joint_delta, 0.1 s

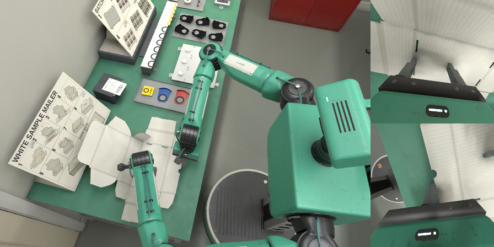R joints 72 40 -96 121 68 -68 3, 448 -81 22, 5 24 -97, 99 -17 1, 0. L joints 84 14 -104 82 86 -74 68, 601 -1 15, 0 0 -100, -4 -100 0, 81. Torso joints 617. Base. Camera 426 306 1143, 3 -47 -88, -99 -11 2

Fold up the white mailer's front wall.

R491527501519457547455500 L491498495494496507493501 T499 B500500500
